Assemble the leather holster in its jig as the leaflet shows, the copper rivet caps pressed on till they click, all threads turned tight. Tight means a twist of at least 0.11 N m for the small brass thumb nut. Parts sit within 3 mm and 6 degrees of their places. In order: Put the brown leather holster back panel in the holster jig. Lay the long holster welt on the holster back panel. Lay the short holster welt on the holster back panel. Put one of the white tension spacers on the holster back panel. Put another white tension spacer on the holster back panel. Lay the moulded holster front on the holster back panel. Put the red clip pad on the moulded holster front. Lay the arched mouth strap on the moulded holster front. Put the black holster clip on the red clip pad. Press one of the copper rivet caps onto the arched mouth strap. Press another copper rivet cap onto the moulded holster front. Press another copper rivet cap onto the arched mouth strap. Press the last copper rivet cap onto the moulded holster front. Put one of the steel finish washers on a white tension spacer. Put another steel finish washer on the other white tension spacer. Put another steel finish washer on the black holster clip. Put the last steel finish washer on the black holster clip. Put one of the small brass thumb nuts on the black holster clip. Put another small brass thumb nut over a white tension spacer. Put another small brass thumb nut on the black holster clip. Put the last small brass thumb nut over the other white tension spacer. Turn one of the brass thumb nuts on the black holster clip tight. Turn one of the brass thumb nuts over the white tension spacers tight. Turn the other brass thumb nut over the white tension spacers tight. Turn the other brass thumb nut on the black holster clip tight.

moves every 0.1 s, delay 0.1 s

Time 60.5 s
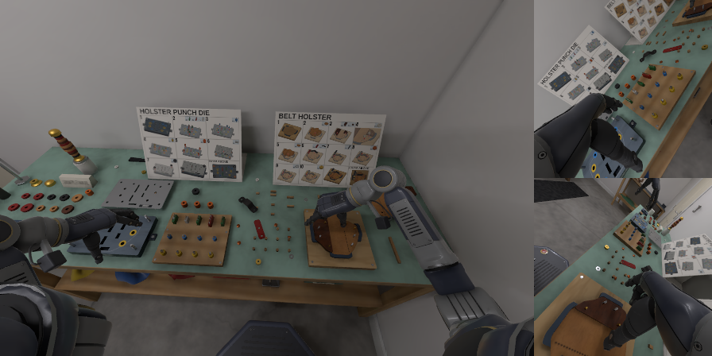C548 R546650333500600500400500505071t515488623i516606624m506543576r490540566l479539559e597620266 L399633311500600500455500411096t515512623i521394624m504394625r487393622l472396602e413631239 E503548

hold
hold
B501500500
B508499500
B519497499
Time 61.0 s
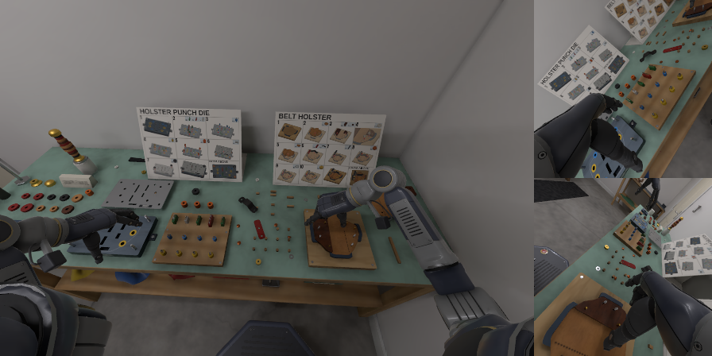C548 R546650333500600501400500505072t515488623i516606624m506543574r490540566l479539559e597620267 L399633311500600500455500411096t515512623i521394624m504394625r487393622l472396602e413631239 E503548

B525495499
B521496499
hold
R500497495500500500500
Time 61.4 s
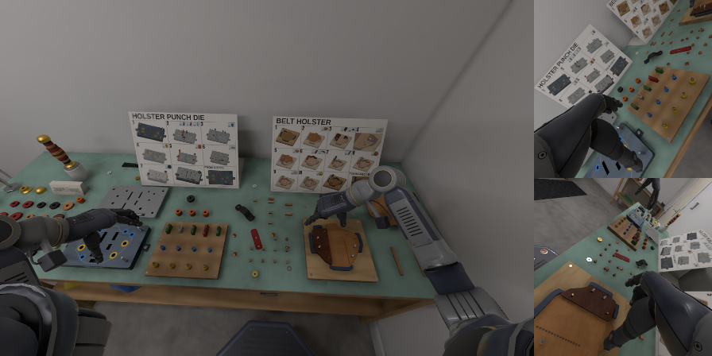C549 R545651332500600500400500505072t515488623i516606624m506543574r490540566l479539559e596620264 L398633310500600499455499411096t515512623i521394624m504394625r487393622l472396602e412631236 E503548

hold
hold
hold
hold
